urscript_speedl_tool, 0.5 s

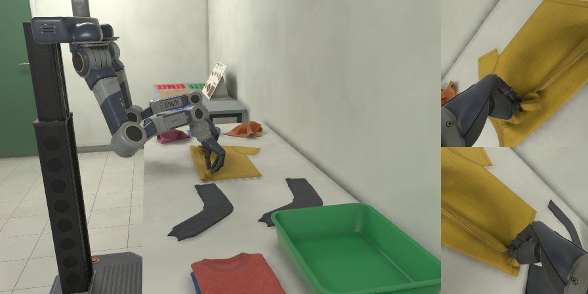R -42 545 1402, -20 98 -3, 97 20 16, 0, tips 14 39 125, 21 51 126, 5 51 126, -13 47 121, -28 49 109. L -73 542 1665, -31 95 2, -95 -31 4, 0, tips 14 -39 124, 22 -50 126, 2 -47 124, -12 -47 122, -28 -84 110. Base. Camera 1377, 0 31 95, 100 1 0

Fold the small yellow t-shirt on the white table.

speedl(in_tool([0.000, 0.000, 0.000, 0.00, 0.00, 0.00]), a=5) # right
rq_move(255) # right
set_thumb([0.000, 0.000, 0.000]) # right
set_index([0.000, 0.000, 0.000]) # right
set_middle([0.000, 0.000, 0.000]) # right
set_ring([0.000, 0.000, 0.000]) # right
set_little([0.000, 0.000, 0.000]) # right
speedl(in_tool([0.000, 0.000, 0.000, 0.00, 0.00, 0.00]), a=5) # left
rq_move(175) # left
set_thumb([-0.010, 0.112, 0.049]) # left
set_index([0.006, -0.092, 0.027]) # left
set_middle([-0.003, -0.061, 0.013]) # left
set_ring([-0.004, -0.045, 0.002]) # left
set_little([0.000, 0.023, 0.000]) # left
set_base([0.000, 0.000, 0.000])
